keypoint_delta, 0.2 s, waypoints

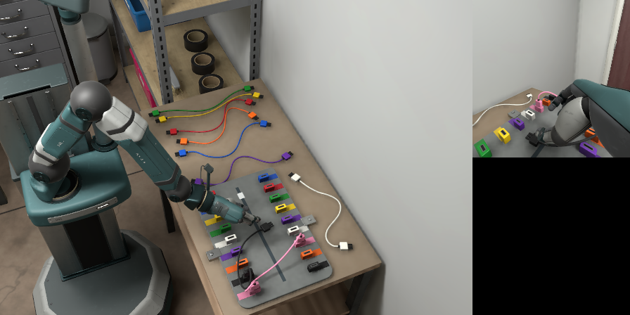R 41 1319 901, 63 69 35, 61 -17 -77, 24, tips 15 20 124, 15 75 125, 6 44 74. Base. Camera 1434, 0 76 65, 100 0 0

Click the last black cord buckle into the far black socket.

R495542490517479507507487509t500500500i500500500m499500499 B500500500
